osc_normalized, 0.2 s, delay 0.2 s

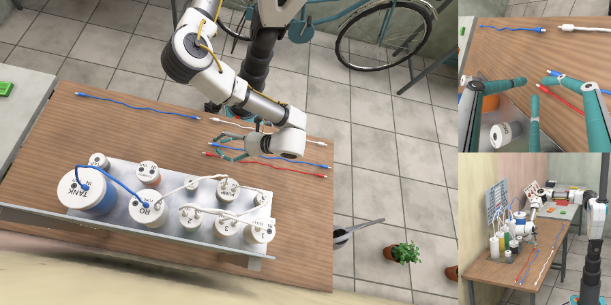R 450 -243 92, -36 -62 -70, 35 60 -72, 30, tips 0 -22 200, 18 11 200, -18 11 200. Base. Camera 808 -358 909, -36 17 -92, 13 98 13

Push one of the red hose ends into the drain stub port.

[0.006, -0.050, -0.065, 0.000, 0.000, 0.000, 0.67, 0.000, 0.000, 0.000, 0.000, 0.000, 0.000, 0.000, 0.000, 0.000, 0.000, 0.000, 0.000]
